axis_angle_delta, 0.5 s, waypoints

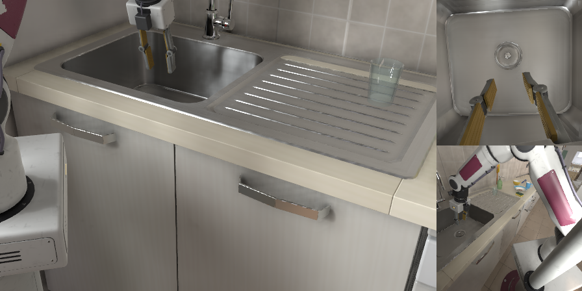R 391 506 893, 15 20 -97, 81 -59 0, 50. Camera 213 -763 1389, 22 84 -50, 97 -24 2

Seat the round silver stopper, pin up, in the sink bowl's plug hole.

position: -0.4 -0.5 1.0; rotation: -0.82 0.58 -0.02 0.5
